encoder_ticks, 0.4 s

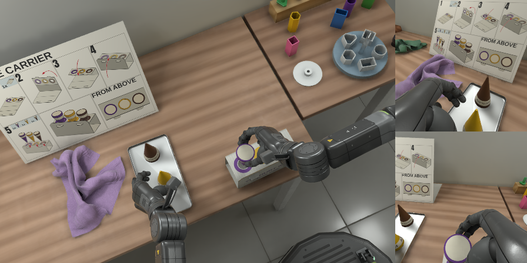R joints 94 -2 -87 90 45 -77 123, 492 205 1000, 12 54 -83, 97 -25 -3, 43, tips 15 16 124, 23 75 126, 6 74 126, -10 43 56, -22 41 51. L joints 45 79 -45 101 52 -46 90, 544 453 926, 42 -40 -81, -69 -72 0, 51, tips 15 -14 125, 24 -79 125, 7 -80 126, -10 -40 66, -21 -39 60. Torso joints 263. Base. Camera 191 401 2067, 36 -9 -93, -41 -91 -7
3114,2027,1058,3075,2563,1170,3445,43,15,16,124,23,75,126,6,74,126,-10,43,56,-22,41,51,2555,2948,1532,3202,2635,1527,3076,51,15,-14,125,24,-79,125,7,-80,126,-10,-40,66,-21,-39,60,263,0,0,2048

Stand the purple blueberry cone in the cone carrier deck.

3066,2027,1028,3075,2511,1191,3465,29,16,29,123,23,68,125,6,68,124,-10,44,55,-21,41,51,2541,2883,1522,3172,2561,1530,3107,51,15,-14,125,24,-79,125,7,-80,126,-10,-40,66,-21,-39,60,263,0,0,2048
